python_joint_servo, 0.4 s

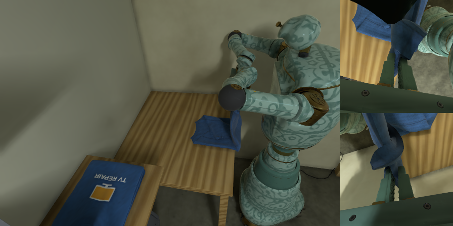R joints 99 31 -87 138 141 -132 66, 300 -138 309, 14 -21 -97, 99 -1 15, 8. L joints 116 23 -102 135 116 -85 46, 299 43 307, 15 -10 -98, -99 0 -15, 8. Torso joints 399. Base. Camera 331 951 1042, 27 -72 -64, -96 -25 -12
right.servo_j([1.731, 0.543, -1.521, 2.416, 2.454, -2.302, 1.160])
right.gripper.move(0.008)
left.servo_j([2.028, 0.402, -1.776, 2.357, 2.032, -1.485, 0.800])
left.gripper.move(0.008)
torso.move(0.399)
base.move(0.000, 0.000, 0.000)

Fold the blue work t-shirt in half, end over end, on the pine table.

right.servo_j([1.569, 0.563, -1.505, 2.303, 2.344, -2.368, 1.059])
right.gripper.move(0.007)
left.servo_j([1.913, 0.415, -1.826, 2.250, 1.946, -1.476, 0.689])
left.gripper.move(0.007)
